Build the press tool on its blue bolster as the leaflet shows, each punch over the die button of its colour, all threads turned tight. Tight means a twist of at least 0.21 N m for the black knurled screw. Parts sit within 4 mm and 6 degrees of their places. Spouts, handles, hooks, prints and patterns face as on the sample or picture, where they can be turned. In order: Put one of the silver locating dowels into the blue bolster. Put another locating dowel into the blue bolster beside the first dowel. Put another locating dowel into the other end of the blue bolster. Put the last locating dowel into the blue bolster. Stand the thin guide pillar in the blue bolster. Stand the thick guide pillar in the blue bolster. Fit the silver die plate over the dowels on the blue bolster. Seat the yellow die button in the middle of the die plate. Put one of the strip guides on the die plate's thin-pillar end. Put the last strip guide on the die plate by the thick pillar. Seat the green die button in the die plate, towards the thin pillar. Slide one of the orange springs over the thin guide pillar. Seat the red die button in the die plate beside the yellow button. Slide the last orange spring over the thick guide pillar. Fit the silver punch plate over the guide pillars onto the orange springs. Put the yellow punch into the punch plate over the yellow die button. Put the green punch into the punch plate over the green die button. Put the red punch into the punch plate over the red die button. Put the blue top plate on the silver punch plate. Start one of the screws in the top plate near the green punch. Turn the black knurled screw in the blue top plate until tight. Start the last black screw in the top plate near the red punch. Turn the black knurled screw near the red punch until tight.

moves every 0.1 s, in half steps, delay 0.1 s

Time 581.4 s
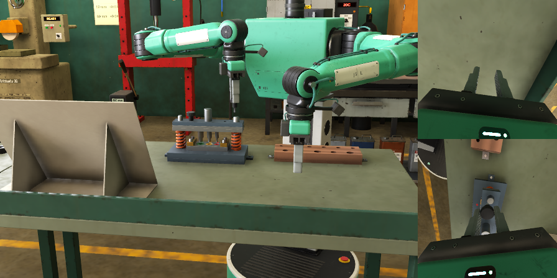C516 R517572615502600501520500402026e446529672 L555598526500600500483500401032e639531566

R473518499499476502500
R492522501500490500500
R499514502
hold
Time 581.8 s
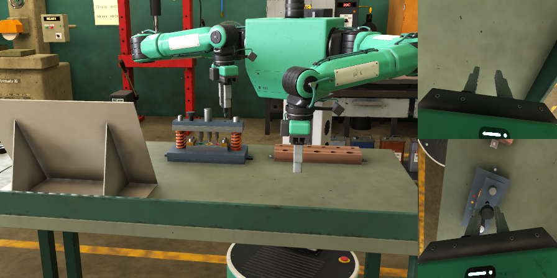C516 R512576615502600501535500406026e443532676 L555598526500600500483500401032e639531566

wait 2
R500504503
R500512503
R500514503500500503500
R499512502
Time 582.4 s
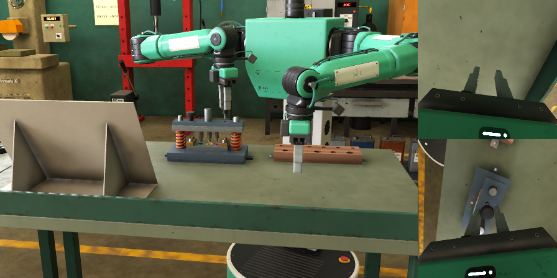C516 R512578615501600501535500406026e443533676 L555598526500600500483500401032e639530566

R499512502
R500514503
R500514503
R500510503
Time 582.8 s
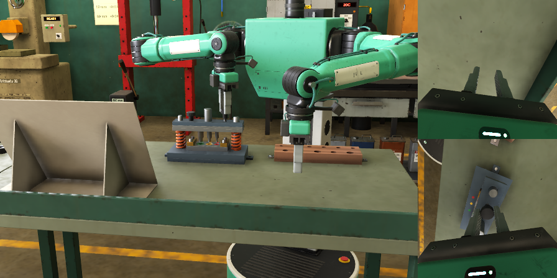C516 R512581615500600501535501406026e443535676 L555598526500600500483500401032e639530566

R500504503
hold
hold
R500504503498524499500
R500504503498552499500
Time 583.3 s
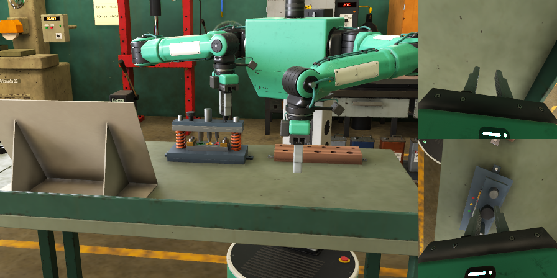C516 R512582615500600501535501406026e443535676 L555598526500600500483500401032e639531566

R500504503500576500500
R500504503500594500500
R500504503500600500500e500496500
R500504503500602500500
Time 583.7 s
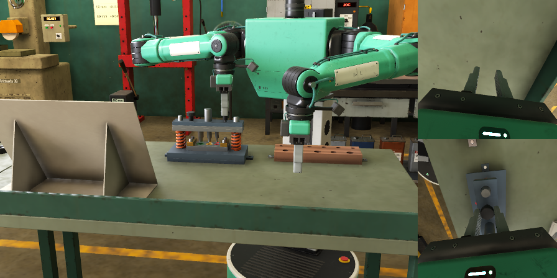C516 R512582615500600501482501402026e443535676 L555598526500600500483500401032e639531566

R500504503500604500500
R500504503500604500500
R500504503500602500500
R499504502500602500500
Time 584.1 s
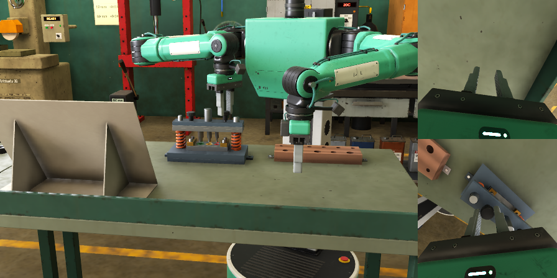C516 R512582615500600500418501442026e443534676 L555598526500600500483500401032e639530566

R499504502500604500500
R499504502501604498500
R499504502501604498500
R499504502501604498500
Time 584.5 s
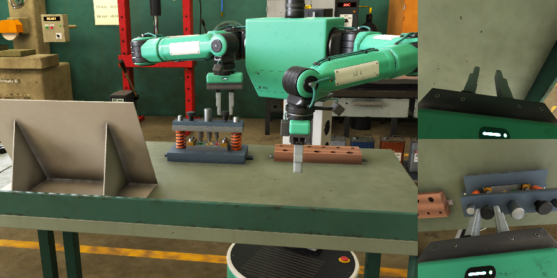C516 R512582615500600500401500516026e443535676 L555598526500600500483500401032e639530566

R499504502500602500500
R499504502500602500500
R499504502500604500500e500500500
R499504502500604500500
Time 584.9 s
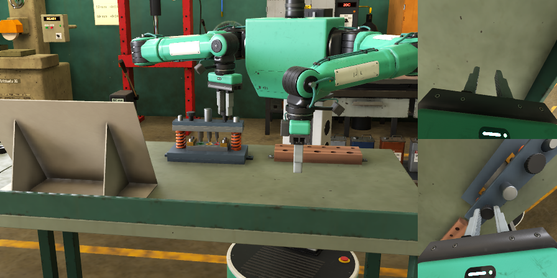C516 R512582615501600500441500581026e443535676 L555598526500600500483500401032e639530566

R499504502501602498500
R499504502501600498500
R499504502502584501500
R499504502502562501510
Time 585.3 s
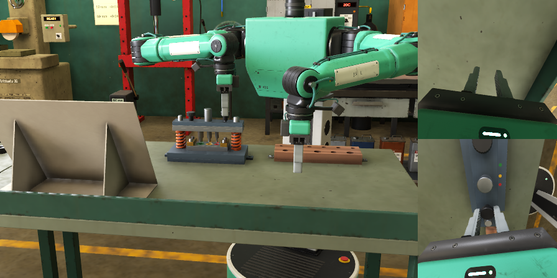C516 R512582615501600500514500599026e443535677 L555598526500600500483500401032e639530566

R499504502501536498508
R500500503501508498500
R502498504500478500500e502496497
R500498503499450502500
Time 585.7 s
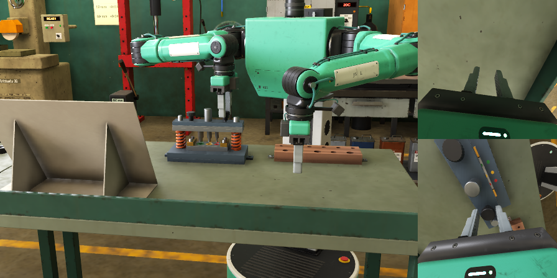C516 R512583615501600501541499591034e443535676 L555598526500600500483500401032e639530566

R500498503499424502500
R500498503500404500500
R500498503500396500500
R499498502498396499500
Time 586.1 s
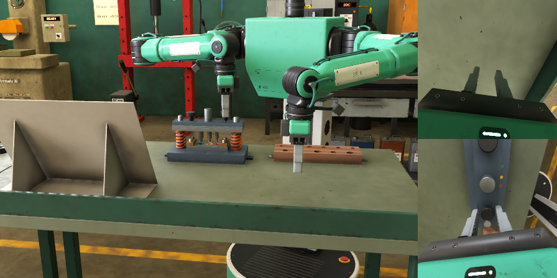C516 R512583615500600501488499599034e443534676 L555598526500600500483500401032e639530566

R500498503498396499500
R500498503500394500500
R500498503500394500500
R500500503498396499500e499500502
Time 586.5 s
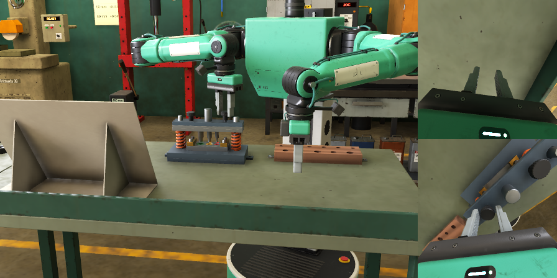C516 R512583615501600501420500560034e443535676 L555598526500600500483500401032e639530566

R500500503498396499500
R500498503497394500500
R500498503497394500500
R498498503500396500500
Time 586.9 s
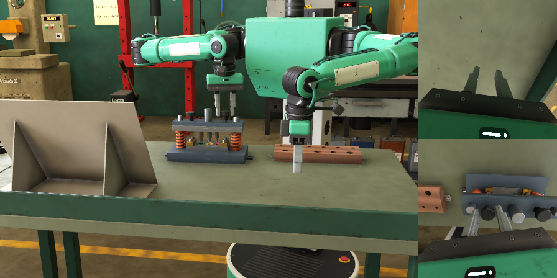C516 R512583615501600500401501484034e443535676 L555598526500600500483500401032e639530566

R499498502500396500500
R500498503500394500500
R500498503500394500500
R500500503498396499500e499500502
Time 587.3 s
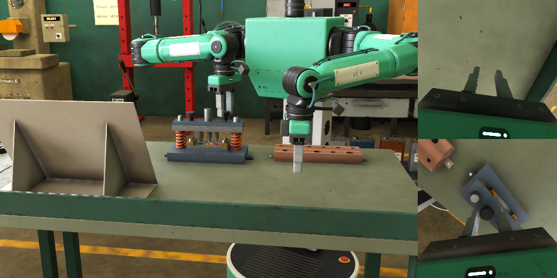C516 R512583615500600501443501418034e443535676 L555598526500600500483500401032e639530566

R500500503498396499500
R500498503500394500500
R500498503500394500500
R500498503498396499500
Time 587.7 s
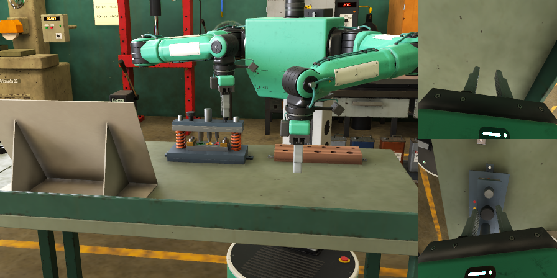C516 R512583615500600501520501402034e443535676 L555598526500600500483500401032e639530566

R500498503498396499500
R500498503500394500500
R499498502499394502500
R500498503497396500500e499498502
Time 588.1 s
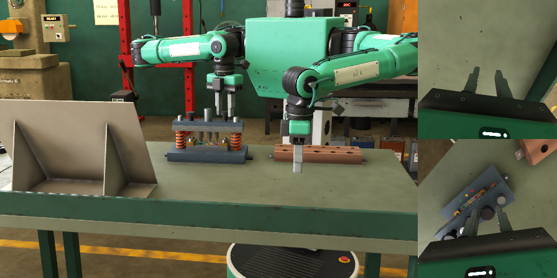C516 R512583615501600501585500447034e443536676 L555598526500600500483500401032e639530566

R500500503500396500500
R500500503500398500500
R500498503500414500500
R500498503500436500500
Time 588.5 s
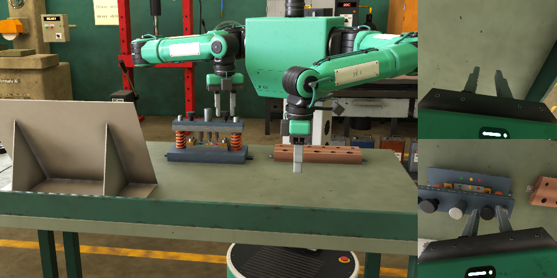C516 R512583615501600501597499523034e443536676 L555598526500600500483500401032e639530566

R500498503500466500500
hold
hold
R499498502500500500466
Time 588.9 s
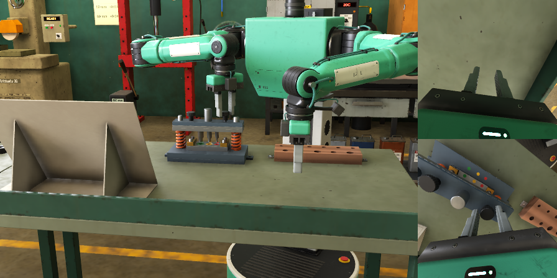C516 R512583615501600501586499551034e443536676 L555598526500600500483500401032e639530566

hold
hold
hold
R500498503498504499500
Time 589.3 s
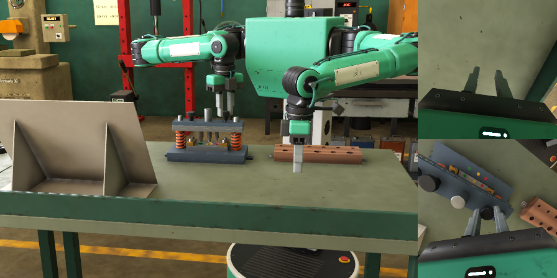C516 R512583615500600501586499551026e443536676 L555598526500600500483500401032e639530566

R500498503500526500500
R500498503500550500500
R500498503500576500500
R500498503500596500500
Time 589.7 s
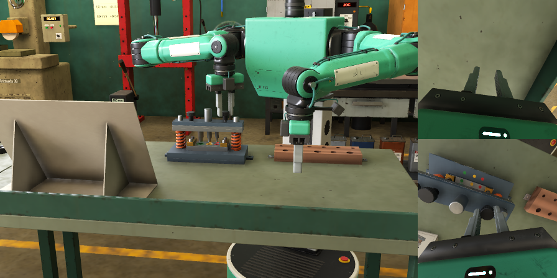C516 R512583615501600501597499526026e443536676 L555598526500600500483500401032e639530566

R500498503500604500500e501494498
R500498503500604500500
R500498503500604500500
R500498503500606500500
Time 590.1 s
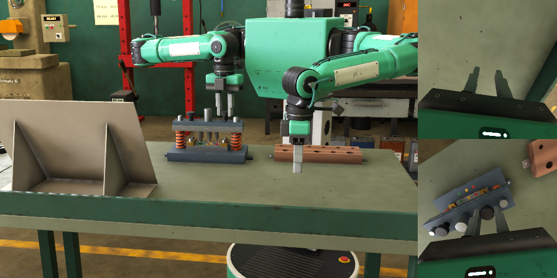C516 R512583615501600500586500450026e443535676 L555598526500600500483500401032e639531566

R500498503502606501500
R500498503503604500500
R500498503501604498500
R500498503502606501500
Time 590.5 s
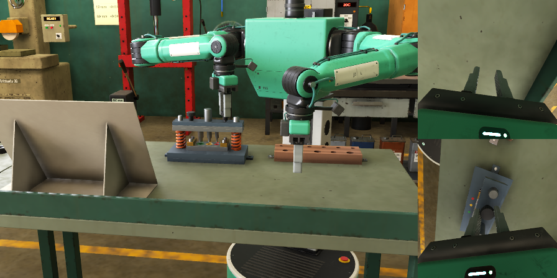C516 R512583615501600500524500403026e443535676 L555598526500600500483500401032e639530566

R502498501503606500500
R502498501501606498500
R500498503501606498500
R502498501501604498500e501494498
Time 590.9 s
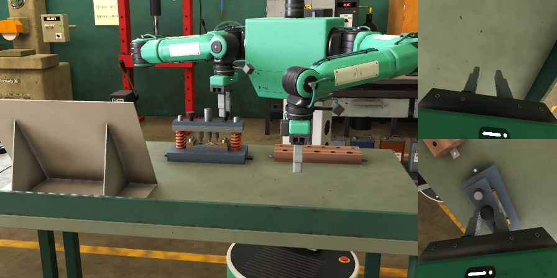C516 R512583615500600500446500416026e443536676 L555598526500600500483500401032e639530566

R502498501501604498500
R502498501501606498500
R502498501501606498500
R502498501501606498500
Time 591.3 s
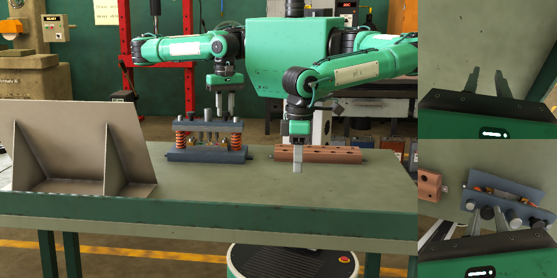C516 R512583615500600500402500481026e443534676 L555598526500600500483500401032e639530566

R500498503501604498500
R499498502500604497500
R500496500500606497500
R500496500498606499500
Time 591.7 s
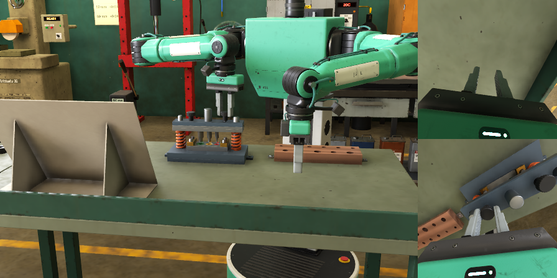C516 R512583615500600501418499557026e443535676 L555598526500600500483500401032e639530566

R500496500500606500500
R499496502500606500500
R499496502500604500500e500492500
R499496502500602500500
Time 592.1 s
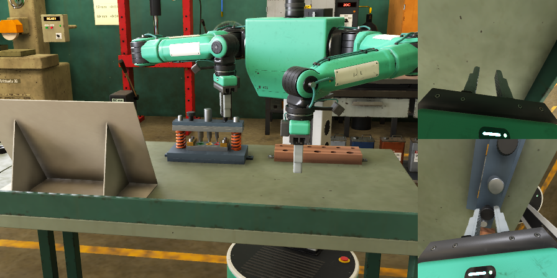C516 R512583615501600501485499599026e443535676 L555598526500600500483500401032e639530566

R499496502500586500500
R499496502500562500510
R499496502500534500508
hold
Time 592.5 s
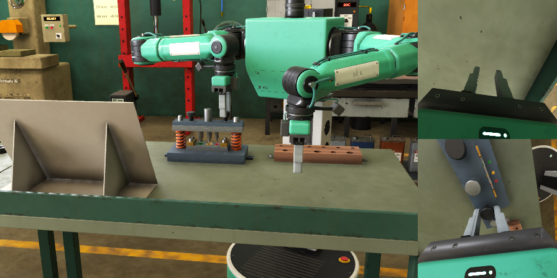C516 R512583615501600500540499591036e443534676 L555598526500600500483500401032e639530566

hold
R500500503500496500500
R500500503500476500500
R500498503500450500500
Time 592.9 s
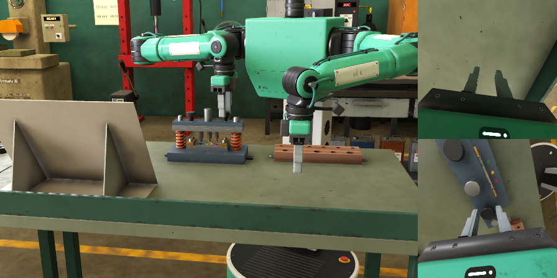C516 R512583615501600501539499592034e443534676 L555598526500600500483500401032e639530566

R500498503500424500500
R500498503498404499500
R500498503498396499500
R499498504497396500500
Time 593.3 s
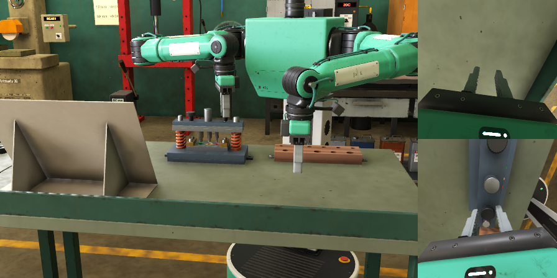C516 R512583615501600501478499598034e443534676 L555598526500600500483500401032e639530566

R500498503497394500500
R500498503500394500500
R500500503500396500500
R500500503498396499500e499500502
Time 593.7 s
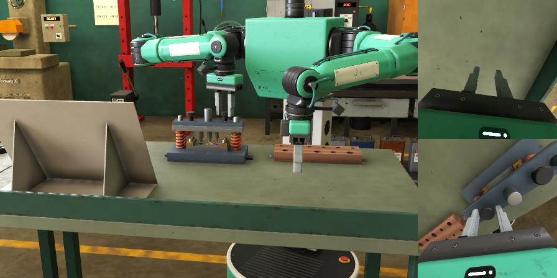C516 R512583615501600501415500552034e443535676 L555598526500600500483500401032e639530566

R500498503498394499500
R500498503499394502500
R500498503499396502500
R500498503498396499500
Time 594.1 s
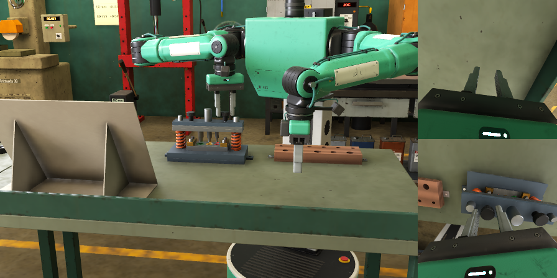C516 R512583615500600501403500474034e443535676 L555598526500600500483500401032e639530566

R499498502498394499500
R499498502500394500500
R500498503500394500500
R500498503498396499500
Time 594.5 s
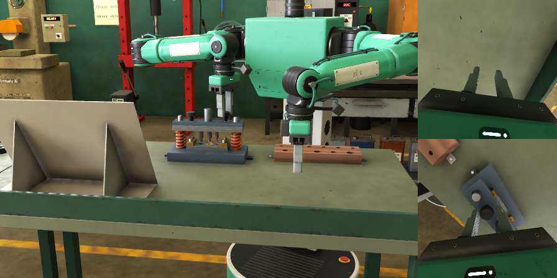C516 R512583615500600501452501412034e443535676 L555598526500600500483500401032e639530566

R500498503498396499500e500494500
R500500503500394500500
R500498503500394500500
R500498503498396499500
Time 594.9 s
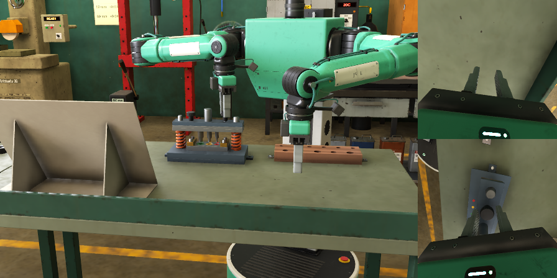C516 R512583615501600501530501405034e443535676 L555598526500600500483500401032e639531566

R499498504498396499500
R499498504499394502500
R499498502499394502500
R502500501500396500500
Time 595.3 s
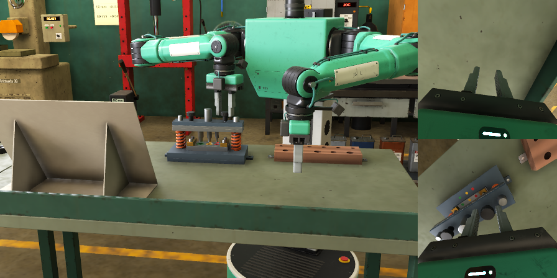C516 R512583615500600501590500456034e443535676 L555598526500600500483500401032e639530566

R500500503500396500500
R500498503498398499500
R500498503498414499500e499496502
R500498503500438500500
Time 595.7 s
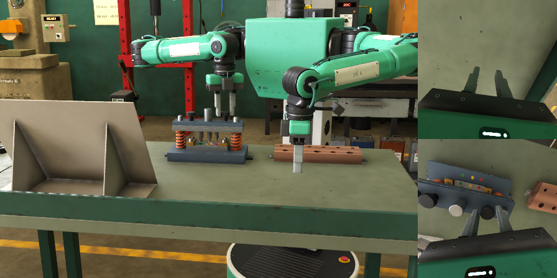C516 R512583615501600501595499531034e443536676 L555598526500600500483500401032e639531566

R499498502500466500500
hold
hold
hold
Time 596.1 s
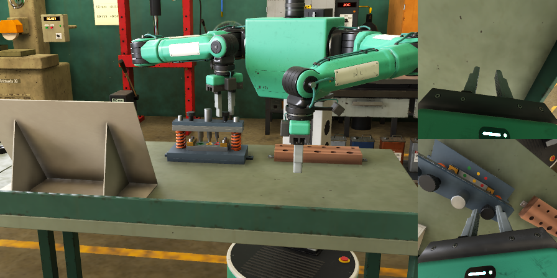C516 R512583615501600501586499551034e443535676 L555598526500600500483500401032e639530566

R500498503499500502466
hold
R500498503500500500500
hold
R499498504500514500500
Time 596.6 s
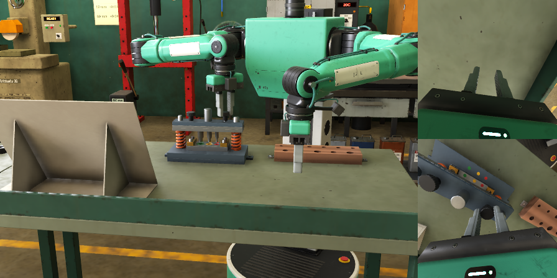C516 R512583615501600501586499551026e443535676 L555598526500600500483500401032e639530566

R499498504500538500500
R500498503500564500500
R500498503500586500500
R500498503500600500500
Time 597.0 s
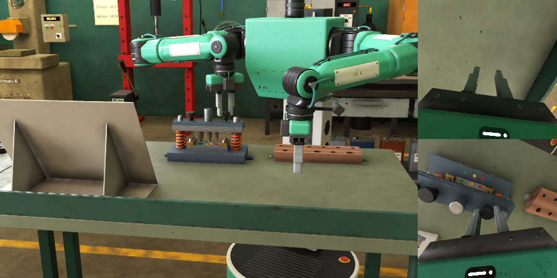C516 R512583615500600500597499525026e443535676 L555598526500600500483500401032e639530566

R500498503501604498500
R500498503501604498500
R500498503500606500500
R500498503500606500500
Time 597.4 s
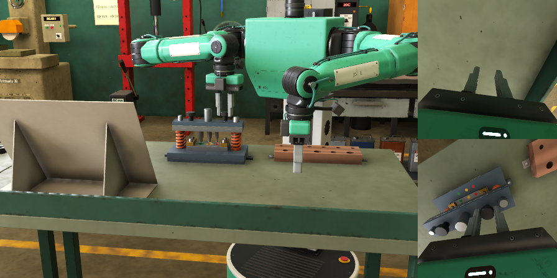C516 R512583615500600500587500450026e443536676 L555598526500600500483500401032e639530566

R500498503501606498500e500498500
R502498504501604498500
R500498503503604500500
R500498503503606500500
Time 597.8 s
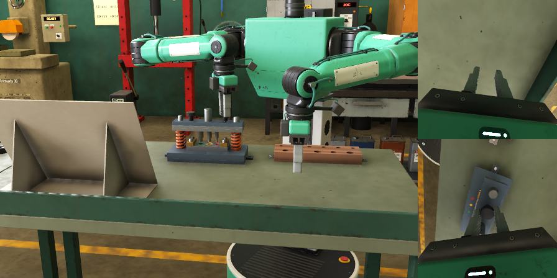C516 R512583615501600500524500403026e443535676 L555598526500600500483500401032e639530566

R502498504500606500500
R502498501501604498500
R502498501503606500500
R502498501501606498500
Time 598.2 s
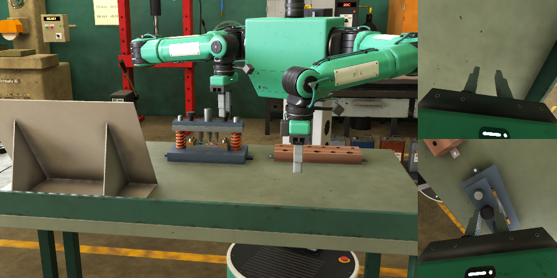C516 R512583615500600500447500415026e443535676 L555598526500600500483500401032e639530566

R502498501501604498500e501496498
R502498501501604498500
R502498501501606498500
R502498501501606498500
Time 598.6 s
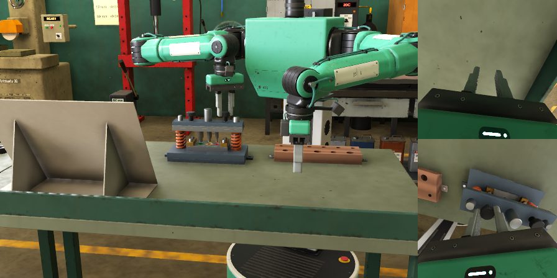C516 R512583615500600500402500480026e443535676 L555598526500600500483500401032e639530566

R502498501501606498500
R500496500498606499500
R500496500498604499500
R499496502500604500500
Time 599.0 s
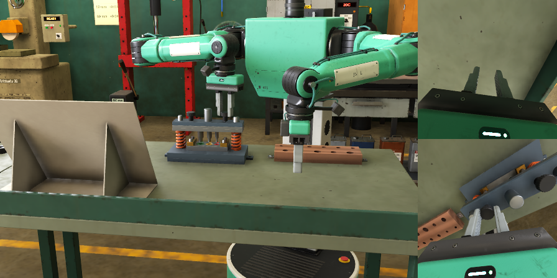C516 R512583615500600501418500557026e443535676 L555598526500600500483500401032e639530566

R499496502500606500500
R499496502500606500500
R499496502500606500500e501492498
R499496502500594500500
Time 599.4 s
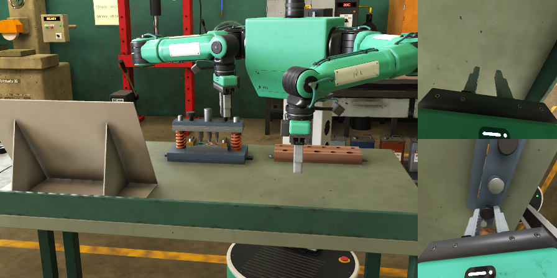C516 R512583615501600501484499599026e443535676 L555598526500600500483500401032e639530566

R499496502500576500500
R499496502500550500510
R499496502500522500508
hold
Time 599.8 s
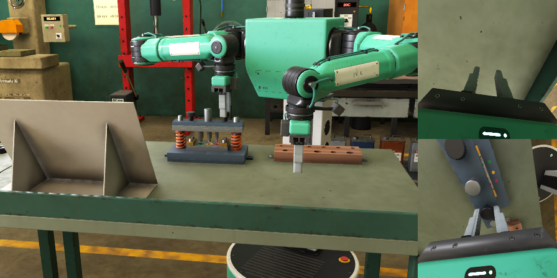C516 R512583615501600500541499591026e443534676 L555598526500600500483500401032e639530566

hold
R500500503500486500500
R500500503500462500500
R500498503500436500500
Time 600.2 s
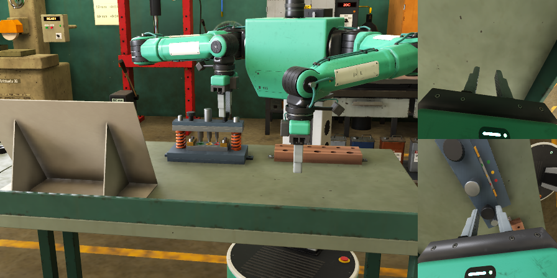C516 R512583615501600500539499592034e443534676 L555598526500600500483500401032e639530566

R500498503500412500500
R500498503500398500500
R499498504497396500500
R499498504497396500500
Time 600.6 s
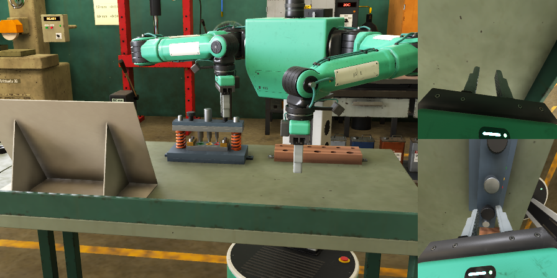C516 R512583615501600501478499598034e443535676 L555598526500600500483500401032e639530566

R500498503500396500500
R500498503500394500500
R500500503498394499500e499498502
R500500503498394499500
